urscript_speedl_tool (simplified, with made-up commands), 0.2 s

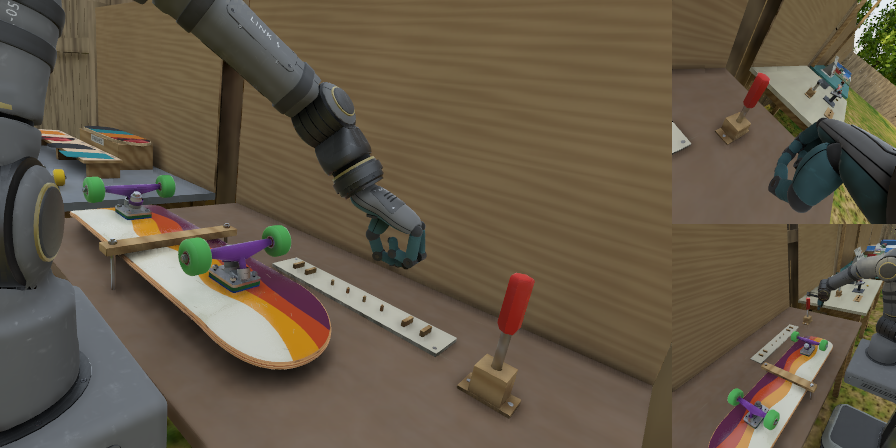R 105 189 482, 13 98 13, 84 -4 -54, 0, tips 14 33 90, 16 42 91, 6 37 58. Base. Camera 377, 4 28 96, 99 -14 0

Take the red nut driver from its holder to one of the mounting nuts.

speedl(in_tool([0.055, 0.221, 0.014, 0.19, -0.17, -0.95]), a=5)
rq_move(255)
set_thumb([0.000, 0.000, 0.000])
set_index([0.000, 0.000, 0.000])
set_middle([0.000, 0.000, 0.000])
set_base([0.000, 0.000, 0.00])
